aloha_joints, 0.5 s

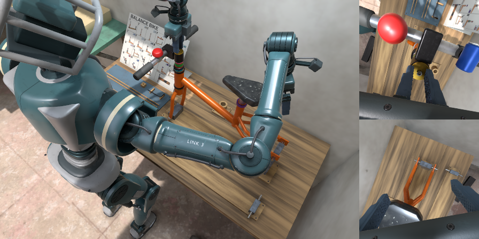R joints 120 78 -97 96 -100 106 70, 428 -509 487, 17 -26 -95, -84 -55 1, 110. L joints 132 -12 -127 67 -32 75 150, 455 -87 458, 0 0 -100, 100 7 0, 20. Torso joints 459. Base. Camera -185 -549 1106, 47 33 -82, 58 -81 0
[2.306, -0.204, -2.219, 1.169, -0.552, 1.313, 2.613, 0.18, 2.090, 1.362, -1.696, 1.678, -1.737, 1.853, 1.225, 1.00, 0.459, 0.000, 0.000, 0.000]

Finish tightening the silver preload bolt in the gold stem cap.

[2.306, -0.204, -2.219, 1.169, -0.552, 1.313, 2.613, 0.00, 2.091, 1.362, -1.696, 1.679, -1.737, 1.853, 1.225, 1.00, 0.459, 0.000, 0.000, 0.000]
